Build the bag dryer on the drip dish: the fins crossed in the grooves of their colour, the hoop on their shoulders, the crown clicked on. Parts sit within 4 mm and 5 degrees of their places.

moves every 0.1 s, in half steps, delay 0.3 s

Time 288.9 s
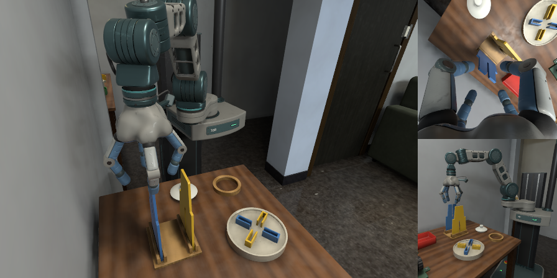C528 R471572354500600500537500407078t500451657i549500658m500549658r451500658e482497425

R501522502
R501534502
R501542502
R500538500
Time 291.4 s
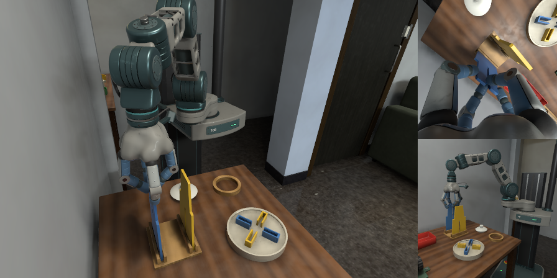C528 R471582354500600500538500407056t500463656i509500651m500538657r491500652e482498423

R487456548
R482458577
R483460595e492464590
R491462601i483500488r518500487
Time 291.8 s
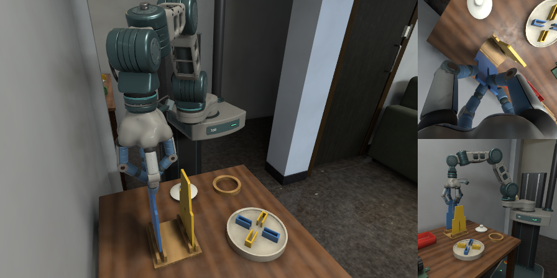C528 R471574356500600500538500407056t500463656i509500651m500538657r491500652e482496427

R504464601
R518466599
R538472583502498499500
R555478563502494499500
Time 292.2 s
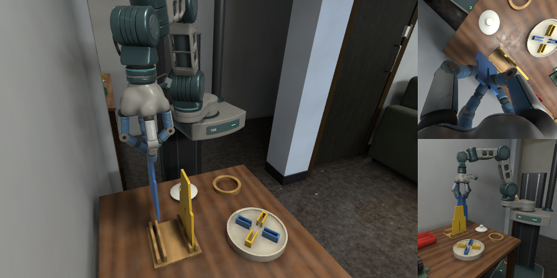C528 R468565377500600499537499407056t500463656i509500651m500538657r491500652e482487450

R578486535502482499500
R596494513504474499500
R603504489504470499500
R604508470502472499500
